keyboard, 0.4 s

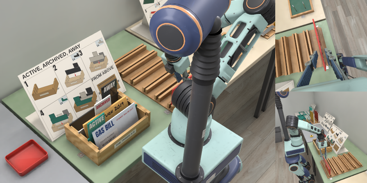R 187 1115 1263, 27 92 27, 72 0 -69, 30. Base. Camera 1237, 0 68 73, 100 0 0

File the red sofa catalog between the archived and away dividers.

> d1 f32
